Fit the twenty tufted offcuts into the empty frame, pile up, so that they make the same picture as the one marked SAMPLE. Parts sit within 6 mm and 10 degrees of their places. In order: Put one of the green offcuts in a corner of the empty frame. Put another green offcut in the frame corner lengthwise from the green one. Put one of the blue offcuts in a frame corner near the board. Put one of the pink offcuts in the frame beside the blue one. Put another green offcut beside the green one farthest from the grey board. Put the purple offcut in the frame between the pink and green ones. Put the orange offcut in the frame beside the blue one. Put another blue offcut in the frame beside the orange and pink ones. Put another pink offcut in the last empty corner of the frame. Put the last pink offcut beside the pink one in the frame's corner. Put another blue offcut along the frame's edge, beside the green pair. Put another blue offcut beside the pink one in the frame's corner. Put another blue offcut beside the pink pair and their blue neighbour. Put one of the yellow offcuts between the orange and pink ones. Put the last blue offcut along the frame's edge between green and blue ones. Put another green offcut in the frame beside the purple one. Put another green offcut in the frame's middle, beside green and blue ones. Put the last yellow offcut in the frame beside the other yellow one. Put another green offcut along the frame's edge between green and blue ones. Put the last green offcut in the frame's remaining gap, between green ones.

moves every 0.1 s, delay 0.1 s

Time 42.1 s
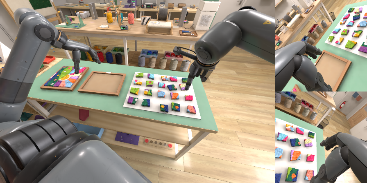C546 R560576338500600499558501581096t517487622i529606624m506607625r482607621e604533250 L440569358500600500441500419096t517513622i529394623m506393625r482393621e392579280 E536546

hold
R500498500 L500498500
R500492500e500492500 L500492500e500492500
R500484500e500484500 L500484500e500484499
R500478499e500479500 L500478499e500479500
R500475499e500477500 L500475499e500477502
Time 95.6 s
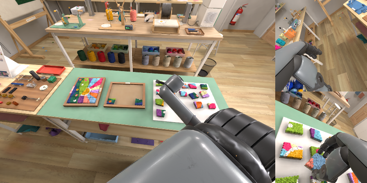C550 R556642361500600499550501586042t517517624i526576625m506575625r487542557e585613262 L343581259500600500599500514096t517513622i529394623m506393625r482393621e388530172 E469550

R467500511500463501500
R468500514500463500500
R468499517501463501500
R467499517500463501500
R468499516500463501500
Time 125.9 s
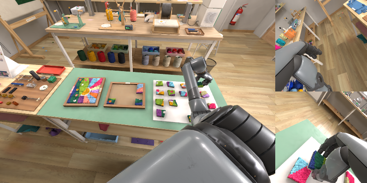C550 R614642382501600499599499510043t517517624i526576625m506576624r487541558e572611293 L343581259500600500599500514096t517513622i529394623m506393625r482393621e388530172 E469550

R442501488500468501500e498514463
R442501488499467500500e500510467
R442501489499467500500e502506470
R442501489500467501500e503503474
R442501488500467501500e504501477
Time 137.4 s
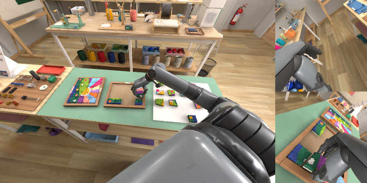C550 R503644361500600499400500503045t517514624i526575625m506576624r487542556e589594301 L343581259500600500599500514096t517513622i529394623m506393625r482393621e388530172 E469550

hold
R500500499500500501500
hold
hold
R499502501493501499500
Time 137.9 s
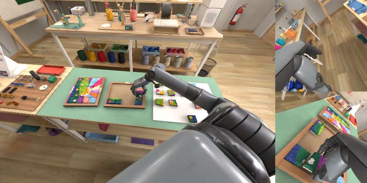C550 R503644362500600499400500504045t517514624i526575625m506576624r487542556e589595301 L343581259500600500599500514096t517513622i529394623m506393625r482393621e388530172 E469550

R497504501487501499500
R497505500491501500500
R499505501
R502503501499500500500
R503500502501500500500
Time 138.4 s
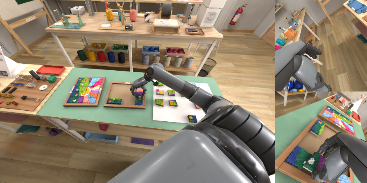C550 R502646362500599486400501506045t517514624i526575625m506576624r487542556e585595303 L343581259500600500599500514096t517513622i529394623m506393625r482393621e388530172 E469550

R502502500507500500500
R501504496513500500500
R501506495510500500500
R501508497
R501506500
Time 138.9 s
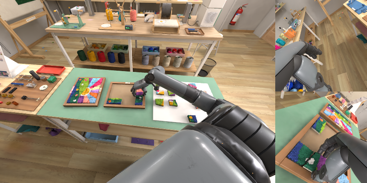C550 R503648361500600499400500506045t517514624i526575625m506576624r487542556e588596300 L343581259500600500599500514096t517513622i529394623m506393625r482393621e388530173 E469550

hold
R500501500
hold
hold
hold
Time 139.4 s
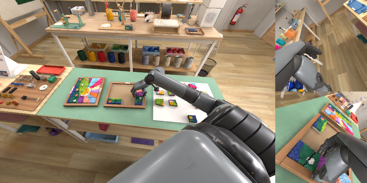C550 R503649361500600499400500506045t517514624i526575625m506576624r487542556e588596299 L343581259500600500599500514096t517513622i529394623m506393625r482393621e388530172 E469550

Rt500506500i500497500m500497500
Rt500501500i500500501m500499500
Rt500499500i500501500m500501500
Rt500498500i500502500m500502500
Rt500498500m500502500
Rt500497500i500503500m500503500
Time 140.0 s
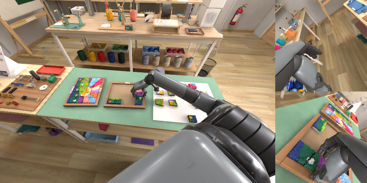C550 R503649361500600499400500506048t517512624i526577625m506577625r487542556e588596299 L343581259500600500599500514096t517513622i529394623m506393625r482393621e388530172 E469550

Rt500493500i501509500m500509500r500499504
Rt500493500i501511500m500510500r500499505
Rt500495500r500500506
Rr500499506
Rr500499505
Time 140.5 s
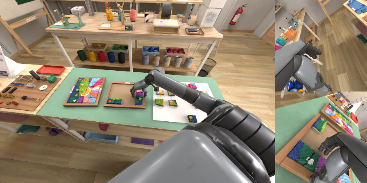C550 R503649361500600499400500506066t517505624i527588625m506588625r487541561e588596299 L343581259500600500599500514096t517513622i529394623m506393625r482393621e388530172 E469550

hold
R500499500r500500502
R500498500
R500496500t500501500
R500492500
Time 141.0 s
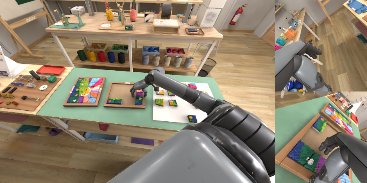C550 R503649361500600499400500506068t516504624i527589625m506588625r487540567e588596299 L343581259500600500599500514096t517513622i529394623m506393625r482393621e388530172 E469550

R504489499500501500500
R511487498500504500500
R522487496500509500500
R533486494500513500500
R544489492500517500500
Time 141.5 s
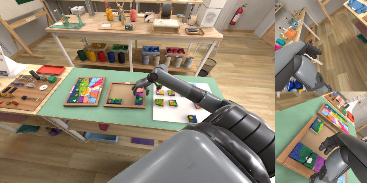C550 R508643360500600499401500513067t516505624i527589625m506588625r487540567e593594296 L343581259500600500599500514096t517513622i529394623m506393625r482393621e388530172 E469550

R552493491500521500500
R556497490500523500500e523493450
R558500490499523500500e517496448
R559501490499523500500
R558501491500523499500
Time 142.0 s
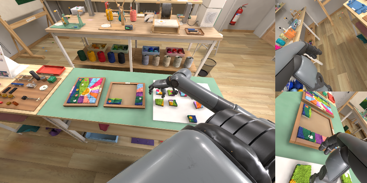C550 R536640356500600499414500550067t516505624i527589625m506588625r487540567e607589272 L343581259500600500599500514096t517513622i529394623m506393625r482393621e388530172 E469550

R558501491500523499500
R558501490500524500500
R558503490499524500500
R558505490499523499500
R558506491500523499500
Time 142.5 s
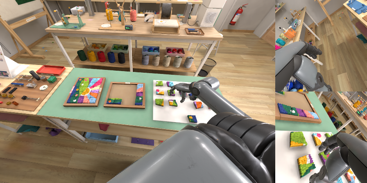C550 R569640350499600499445500583067t516505624i527589625m506588625r487540567e609587247 L343581259500600500599500514096t517513622i529394623m506393625r482393621e388530172 E469550

R558506491500523499500
R554506491500522499500
R547506492500519500500
R536506494500515500500
R525506496500510499500
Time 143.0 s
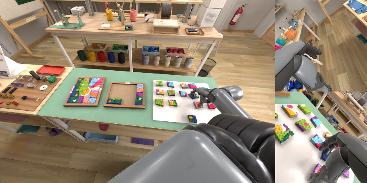C550 R599643345499600499483501599067t516505624i527589625m506588625r487540567e604588234 L343581259500600500599500514096t517513622i529394623m506393625r482393621e388530172 E469550

R514505498500506499500
R506502499
hold
hold
hold
R498507500500499500500t500503500i500497500m500497500
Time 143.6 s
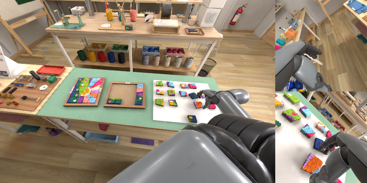C550 R607645344500600499494501600067t516505624i527589625m506588625r487540567e603589232 L343581259500600500599500514096t517513622i529394623m506393625r482393621e388530172 E469550

R497513499500498500500i500500499m500498500r500500499
R498514499t500501500r500499500
R499511500t500501500i500501500m500499500r500499500
R499506500t500505500i500497500m500497499r500500499
Rt500501500i500498501m500499500r500501500
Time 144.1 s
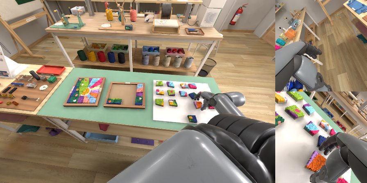C550 R606650343500600499492501600064t517507624i527588624m506586625r487540567e601591232 L343581259500600500599500514096t517513622i529394623m506393625r482393621e388530172 E469550

R500500500t500504500i500496500m500498500r500501499
Rt500498500i500499500m500501500r500500501
Rt500501500i500499500m500497500
Rt500506500i499494500m500492500
Rt500511500i499489500m500488500
Rt500511500i499489500m500489500
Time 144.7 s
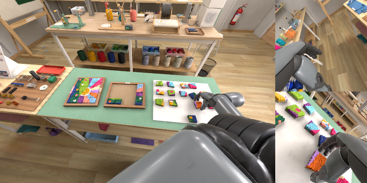C550 R606651343500600499492501600056t517511624i527584625m506582625r487540567e601591232 L343581259500600500599500514096t517513622i529394623m506393625r482393621e388530172 E469550

Rt500500499i500500499m500498500
Rt501503499i500500499r500500499
Rt501508499i500498500m500498499r500500497
Rt501511499i500495500m500496499
R500499500r500500497
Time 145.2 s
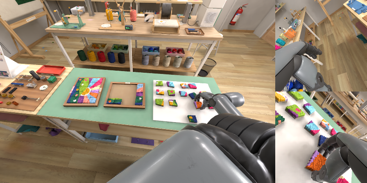C550 R606651343500600499492501600047t517514623i526579624m506577625r487540566e601591232 L343581259500600500599500514096t517513622i529394623m506393625r482393621e388530172 E469550

R500493500t500511499i499493499m500494498r500500497
R499487500m500493498r500500497
R493485503t501511499r500500497
R485486506m500494499r500500497
R473487510
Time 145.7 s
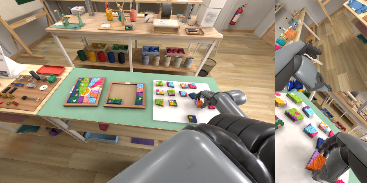C550 R605646344500600499492501600045t516515624i526578625m506576624r487540561e602590232 L343581259500600500599500514096t517513622i529394623m506393625r482393621e388530172 E469550

R462489514r500501498
R453493517
R446498520
R443500521r500501499
R443500521
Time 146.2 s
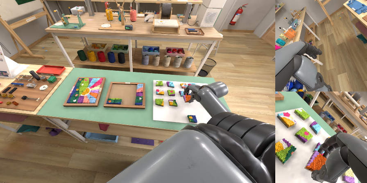C550 R583642352500600499492501600045t517515624i526578625m506576625r487541558e600597241 L343581259500600500599500514096t517513622i529394623m506393625r482393621e388530172 E469550

R443500521
R443500521500501500500r500501499
R443499521
R443500521
R443500521
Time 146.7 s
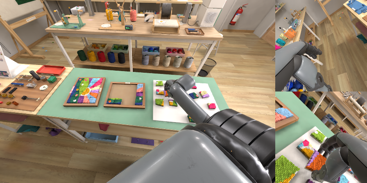C550 R551642364501600499493501600045t517515624i526578625m506576625r486543557e590609260 L343581259500600500599500514096t517513622i529394623m506393625r482393621e388530172 E469550

R444500521
R444499521
R443499520
R443500520
R445500521500501501500
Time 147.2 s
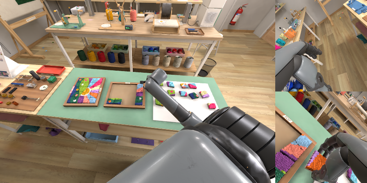C550 R519642375501600499493501600045t517515624i526578625m506576625r486543557e573615282 L343581259500600500599500514096t517513622i529394623m506393625r482393621e388530172 E469550

R451502518
R459504515
R470505511
R481504507
R491502503
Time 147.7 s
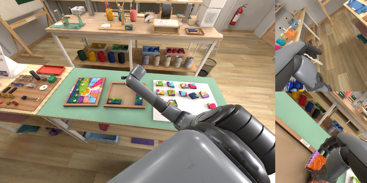C550 R494643385500600499494501600045t517515624i526578625m506576625r486543557e555615296 L343581259500600500599500514096t517513622i529394623m506393625r482393621e388530172 E469550

hold
hold
hold
hold
R501503501
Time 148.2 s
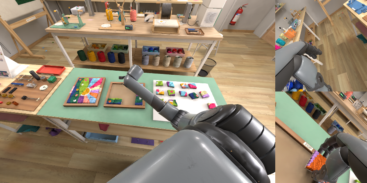C550 R491644386500600499494501600045t517515624i526578625m506576625r486543557e553615297 L343581259500600500599500514096t517513622i529394623m506393625r482393621e388530172 E469550

R501506501500500499500
R501510501e503499501
R500512501
R503509502
R505505503
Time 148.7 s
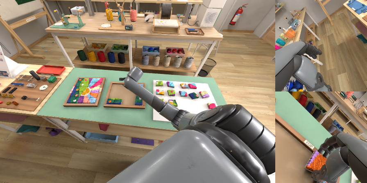C550 R492648386501600499494501600045t517515624i526578625m506576625r486543557e554615297 L343581259500600500599500514096t517513622i529394623m506393625r482393621e388530172 E469550

R504502502
hold
R502501500500500500500
hold
R502501500
hold
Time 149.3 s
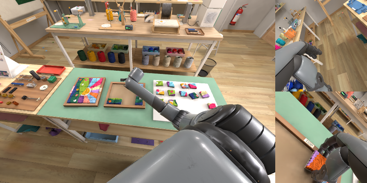C550 R493649387500600499493501600045t517515624i526578625m506575625r486543557e554615297 L343581259500600500599500514096t517513622i529394623m506393625r482393621e388530172 E469550

Rt500508499i500496500m500496499
Rt500503500i500499500m500499500
Rt500499500i500501500m500501500
Rt500499500i500501500m500501500
Rt500498500i500502500m500502500
Rt500498500i500502500m500503500
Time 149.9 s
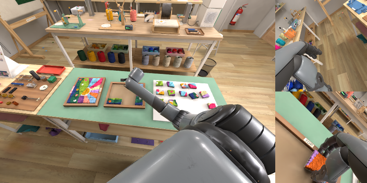C550 R493650387501600499494501600048t517513624i526579625m506577625r486543557e554615297 L343581259500600500599500514096t517513622i529394623m506393625r482393621e388530172 E469550

Rt500495500i501506500m500508500r500499502
Rt500494500i501509500m500512500r500499505
Ri501506500m500512500r500498506
Rm500509500r500498506
Rr500499505
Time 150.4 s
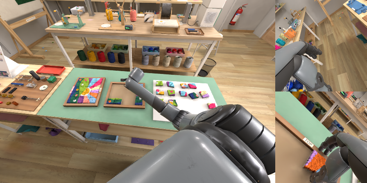C550 R493650387501600499494501600064t517507624i527587625m506589625r487541562e554615297 L343581259500600500599500514096t517513622i529394623m506393625r482393621e388530172 E469550

Rm500501500
Rm500497500r500500502
R500499500m500496500
R500497500m500496500r500500501
R500493500
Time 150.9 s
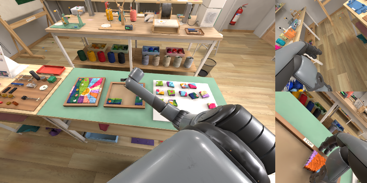C550 R493649387501600499494501600065t517506624i527587625m506589625r487540566e554615297 L343581259500600500599500514096t517513622i529394623m506393625r482393621e388530172 E469550

R501490500
R507488500
R516487500
R527487500
R537487501
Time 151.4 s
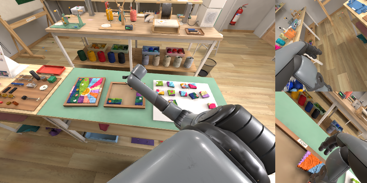C550 R498643387501600499494501600064t517506624i527587625m506587625r487540567e557614297 L343581259500600500599500514096t517513622i529394623m506393625r482393621e388530172 E469550

R546491501
R553495501500499500500
R556498501
R557499501
R557499501
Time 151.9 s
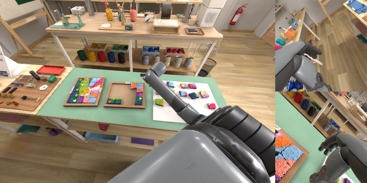C550 R526640387500600499493501600064t517506624i527587625m506587625r487540567e572613290 L343581259500600500599500514096t517513622i529394623m506393625r482393621e388530172 E469550

R556500501e529490486
R556501501500499500500
R556503501
R556504501
R556505501
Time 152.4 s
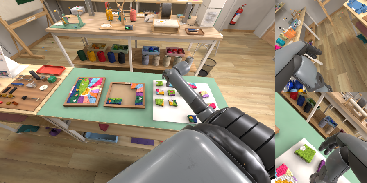C550 R557641388500600499492501600064t517506624i527587625m506587625r487540567e587608282 L343581259500600500599500514096t517513622i529394623m506393625r482393621e388530172 E469550

R557505501
R555506501
R549505501
R540505501500499500500
R530505501
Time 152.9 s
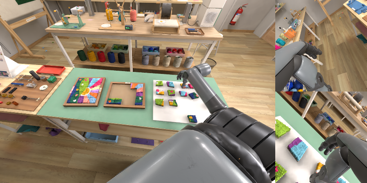C550 R586644389500600499492501600064t517506624i527587625m506587625r487540567e595602277 L343581259500600500599500514096t517513622i529394623m506393625r482393621e388530172 E469550

R520505501
R509504500
hold
R500500500
hold
R500501500t500502500i500497500m500497500
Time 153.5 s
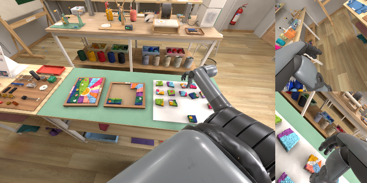C550 R594645389500600499491501600064t517506624i527587625m506587625r487540567e597600277 L343581259500600500599500514096t517513622i529394623m506393625r482393621e388530172 E469550

R499506500500499499500t500503500i500499500m500499500
R499511499t500507500i500497500m500497500r500500498
R499512500500499500500t500501500i500499500m500499500r500500501
R499511500t500504500i500497500m500497500r500500499
R500507500t500499500i500499500m500499500r500500501
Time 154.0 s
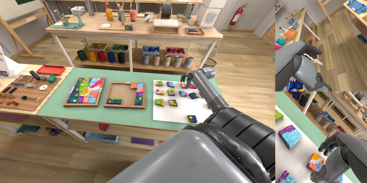C550 R593650389501600499489501599058t517510624i527585625m506584625r487540566e596601277 L343581259500600500599500514096t517513622i529394623m506393625r482393621e388530172 E469550

hold
Rm500501500
hold
Rt500502500i500497500m500497500
Rt500508500i499492500m500491500
Rt500512500i499488500m500488500
Rt500511500i499489500m500488500
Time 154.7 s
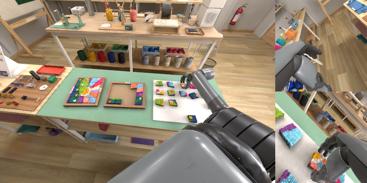C550 R593651389501600499489501599048t517514624i526579625m506578625r487540567e596602277 L343581259500600500599500514096t517513622i529394623m506393625r482393621e388530172 E469550

Rt500498500i500495500m500500499
Rt500503499i500500499m500499499
Rt501508498i500499499m500498498r500500498
Rt501513498i500497499m500495499r500500497
R500499500t501511499
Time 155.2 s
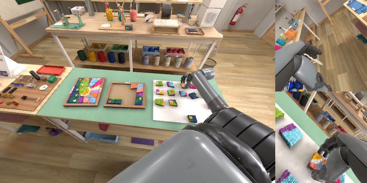C550 R593651389501600499489501599043t517516623i526575624m506576624r487540566e596602277 L343581259500600500599500514096t517513622i529394623m506393625r482393621e388530172 E469550

R500493500i500494499m500494499r500500497
R499486499r500500497
R492485498500497500500
R484486497500493500500r500500497
R473487496500489500500
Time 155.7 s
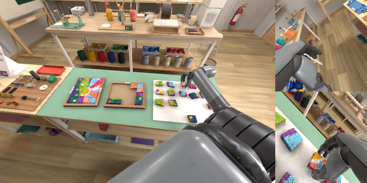C550 R591646388501600499486501599042t517516624i526574624m506575624r487540561e597601276 L343581259500600500599500514096t517513622i529394623m506393625r482393621e388530172 E469550

R463488495499485500500
R453492493499482500500i500495500r500501497
R446497492500479501500
R442500491500477501500
R442500491500477500500
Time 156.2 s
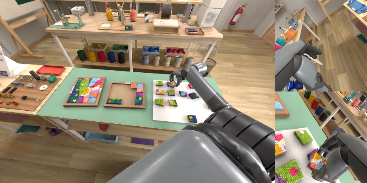C550 R567642385501600499454501589042t517516624i526574625m506575624r487541557e598599278 L343581259500600500599500514096t517513622i529394623m506393625r482393621e388530172 E469550

R443500492500477500500r500502499
R443500492500477501500
R443500492499477501500
R443500492499478501500
R443500492500478501500
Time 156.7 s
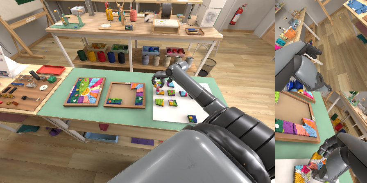C550 R534642380501600499420502561042t517516624i526574625m506575624r486543556e594599287 L343581259500600500599500514096t517513622i529394623m506393625r482393621e388530172 E469550

R443500491500477501500
R443500491500477500500
R444500491500478500500
R451502493500481501500
R459503494500484501500
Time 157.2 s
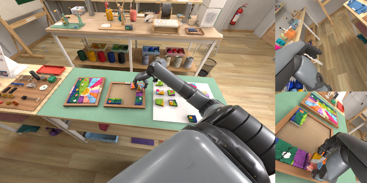C550 R503642375501600499402501522042t517516624i526574625m506575624r486543556e582599302 L343581259500600500599500514096t517513622i529394623m506393625r482393621e388530172 E469550

R470504495500488501500
R480504497500492501500
R490503499
R498501500500499500500
hold
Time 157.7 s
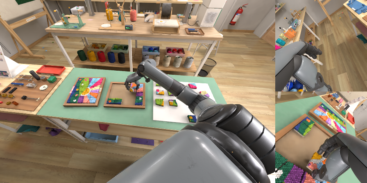C550 R491644373500600499400500505042t517516624i526574625m506575624r486543556e573600309 L343581259500600500599500514096t517513622i529394623m506393625r482393621e388530172 E469550

hold
R501502500
R501505501500499500500
R500506501
R500506501
